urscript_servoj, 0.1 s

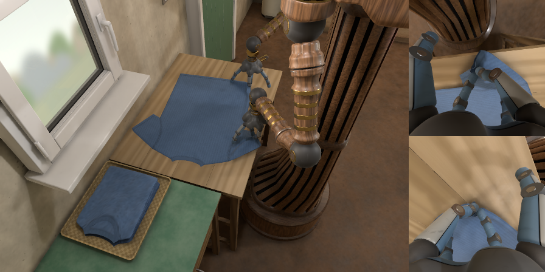R joints 93 54 -145 113 30 -67 -42, 331 -309 824, 0 0 -100, -5 100 0, 0, tips 0 -8 179, 116 0 177, 0 11 179, -116 0 177. L joints -62 -34 8 119 4 -85 1, 219 103 835, 0 0 -100, -59 81 0, 0, tips 0 8 180, 115 0 177, -1 -10 180, -116 0 177. Torso joints 611. Base. Camera 74 1173 2135, 24 -59 -77, -95 -31 -6
servoj([1.6306, 0.9402, -2.5270, 1.9679, 0.5241, -1.1774, -0.7248]) # right
rq_move(255) # right
set_thumb([0.000, -0.008, 0.179]) # right
set_index([0.116, 0.000, 0.177]) # right
set_middle([0.000, 0.011, 0.179]) # right
set_ring([-0.116, 0.000, 0.177]) # right
servoj([-1.0796, -0.5976, 0.1357, 2.0747, 0.0770, -1.4839, 0.0203]) # left
rq_move(255) # left
set_thumb([0.000, 0.008, 0.180]) # left
set_index([0.115, 0.000, 0.177]) # left
set_middle([-0.001, -0.010, 0.180]) # left
set_ring([-0.116, 0.000, 0.177]) # left
set_torso([0.611])
set_base([0.000, 0.000, 0.0000])

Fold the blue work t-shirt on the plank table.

servoj([1.6313, 0.9405, -2.5278, 1.9685, 0.5230, -1.1772, -0.7242]) # right
set_thumb([0.000, 0.026, 0.155]) # right
set_middle([0.000, -0.033, 0.142]) # right
servoj([-1.0795, -0.5983, 0.1348, 2.0751, 0.0764, -1.4835, 0.0212]) # left
set_thumb([0.000, -0.025, 0.154]) # left
set_index([0.116, 0.000, 0.177]) # left
set_middle([0.000, 0.037, 0.139]) # left
set_base([-0.001, 0.000, 0.0000])
